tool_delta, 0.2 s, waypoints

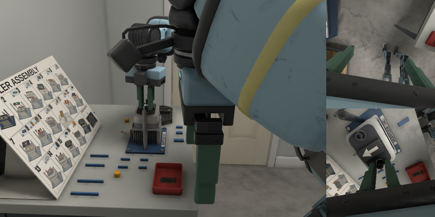R -54 325 793, -1 100 0, 93 1 -36, 20. L 43 190 288, 0 100 0, 1 0 100, 110. Base. Camera 471, 0 39 92, 100 0 0

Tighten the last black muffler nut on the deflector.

R500500500500500500500 L500500500 B500500500
